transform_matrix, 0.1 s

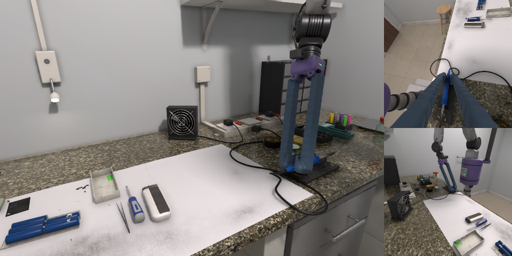R 464 230 851, -27 37 -89, 96 9 -25, 18. Camera 95 749 1157, 84 -44 -32, -47 -88 -3
matrix: 0.014 0.964 -0.265 0.464 0.926 0.088 0.367 0.230 0.377 -0.251 -0.892 0.851; gripper: 0.018

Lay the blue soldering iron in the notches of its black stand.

matrix: 0.014 0.961 -0.275 0.464 0.926 0.091 0.365 0.229 0.376 -0.260 -0.889 0.851; gripper: 0.000
